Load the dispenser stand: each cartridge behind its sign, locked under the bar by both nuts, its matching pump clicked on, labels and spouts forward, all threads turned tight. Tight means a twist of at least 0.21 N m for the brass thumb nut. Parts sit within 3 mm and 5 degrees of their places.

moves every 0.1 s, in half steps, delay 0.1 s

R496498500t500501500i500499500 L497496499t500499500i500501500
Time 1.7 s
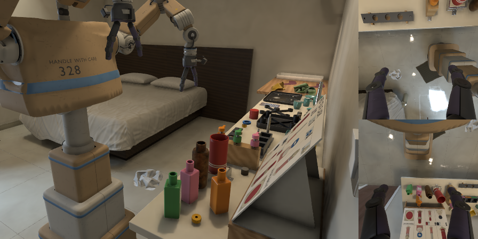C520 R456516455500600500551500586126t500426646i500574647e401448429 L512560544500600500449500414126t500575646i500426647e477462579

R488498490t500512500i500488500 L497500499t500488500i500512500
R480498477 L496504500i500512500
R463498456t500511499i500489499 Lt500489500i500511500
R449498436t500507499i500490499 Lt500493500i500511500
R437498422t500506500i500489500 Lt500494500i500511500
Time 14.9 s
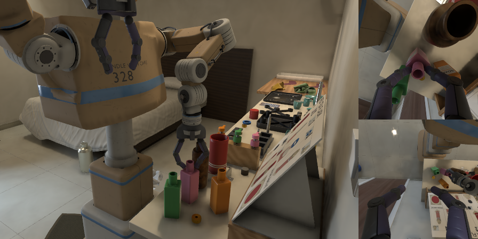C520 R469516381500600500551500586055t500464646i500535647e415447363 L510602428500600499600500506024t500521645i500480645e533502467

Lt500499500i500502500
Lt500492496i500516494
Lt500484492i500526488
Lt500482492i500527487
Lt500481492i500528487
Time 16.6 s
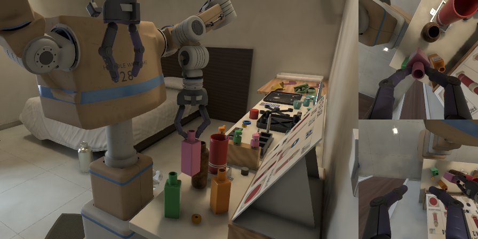C520 R472521384500600500545500590045t500469646i500531647e418448361 L510571428501600499600499506019t500518645i500483645e532483473

R541594547499456498500t500503500i500497500 L524400549e508438561
R545602551501448497500t500514496i500480494 L541422574e521442583
R546604553502442499500t500496501i500505502 L553454594e530456597
R544602550501440497500 L555480602503500501500e535478599
R543602548501442497500t500492502 L549494596e535496590
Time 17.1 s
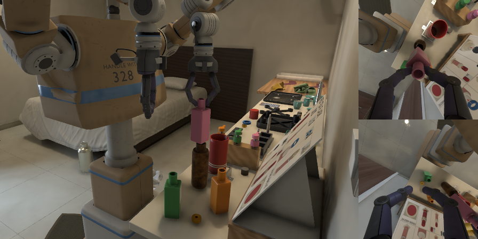C520 R483548396499600500502500600024t500478645i500519645e441454362 L520552444500600499600500506019t500518645i500482645e536466493

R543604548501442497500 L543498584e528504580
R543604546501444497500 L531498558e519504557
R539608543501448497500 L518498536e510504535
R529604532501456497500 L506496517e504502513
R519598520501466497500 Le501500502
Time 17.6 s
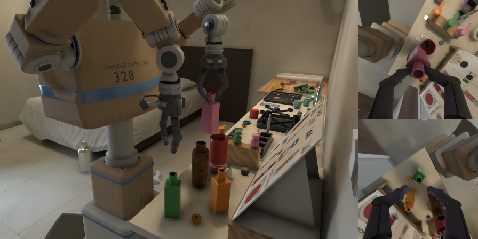C520 R495577408499600500454499589038t500473646i500527647e467469372 L529552461500600499600500506019t500518645i500483645e542466511

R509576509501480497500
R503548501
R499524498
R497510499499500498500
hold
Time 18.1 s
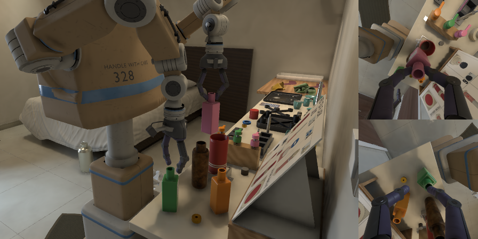C520 R497592410499600500443499582038t500473646i500527647e476482376 L529552461500600500600500506019t500518645i500483645e542466512

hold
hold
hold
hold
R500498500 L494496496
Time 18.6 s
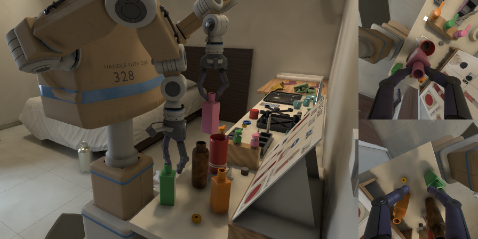C520 R497592410500600500443500582038t500473646i500527647e477483376 L529552461500600500600500506019t500518645i500483645e542466512

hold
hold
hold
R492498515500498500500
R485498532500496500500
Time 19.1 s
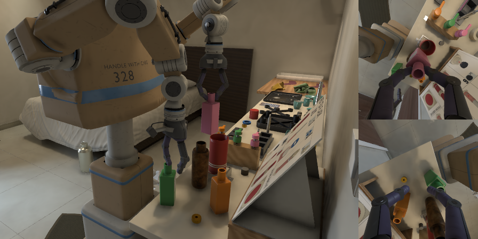C520 R497592410500600500443500582038t500473646i500527647e477483376 L529552461500600500600500506019t500518645i500483645e542466511

R480498550499494498500
R477498558499494498500
R479498548500494500500
R484498535
R491498518
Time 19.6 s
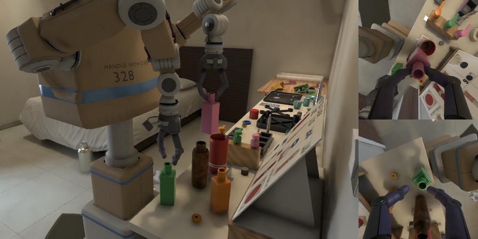C520 R493592422500600499439501579038t500473646i500527647e480483385 L529552461500600500600500506019t500518645i500483645e542466511

R495498507502498499500
hold
hold
hold
R496510502
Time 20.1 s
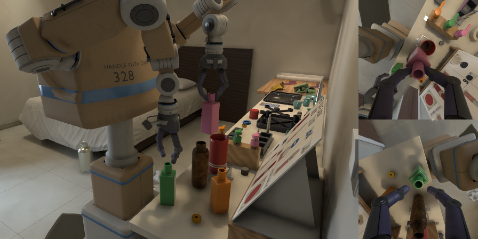C520 R492592424500600500438500579038t500473646i500527647e480484386 L529552461500600500600500506019t500518645i500483645e542466511

R496524502e511536495
R496532500e513546489
R495532498e511546490
R497528499500500500500e508536494
R497522499e506532495
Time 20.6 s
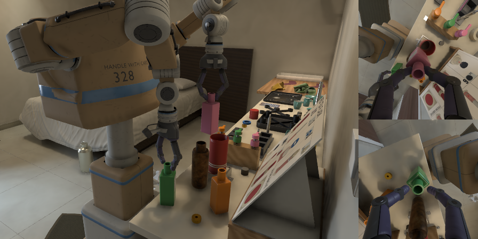C520 R492599424500600500438500579038t500473646i500527647e482492385 L529552461500600500600500506019t500518645i500483645e542466511

R497510499e503518496
Re501508497
hold
hold
Rt500506500i500494500
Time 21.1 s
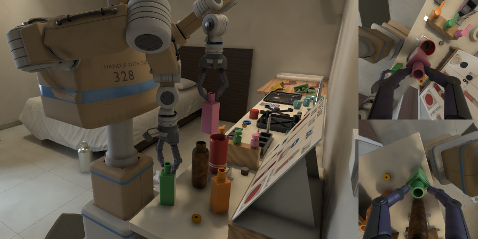C520 R492602424500600500438500579038t500473646i500527647e483496384 L529552461500600500600500506019t500518645i500483645e542466511

Rt500502500i500497499
Rt500509498i500486496
Rt500505500i500495500
hold
Rt500501500i500497500
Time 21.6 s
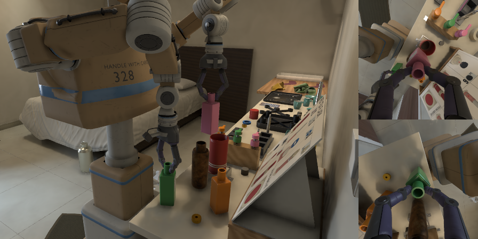C520 R492602424500600500438500579023t500480646i500519646e483496384 L529552461500600500600500506019t500518645i500483645e542466511

Rt500510496i500484494
Rt500517492i500474487
Rt500519491i500473486
Rt500521491i500472486
Rt500520492
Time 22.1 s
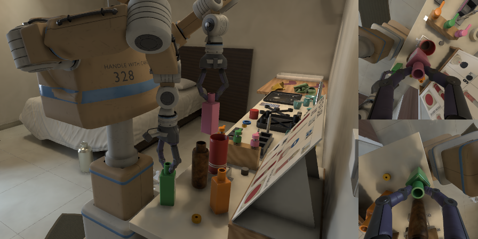C520 R492602424500600500438500579019t500481645i500517645e483496384 L529552461500600500600500506019t500518645i500483645e542466511

hold
hold
R497480499 L513498514
R498460501 L533498531
R501434502 L559496551500496500500e505502560
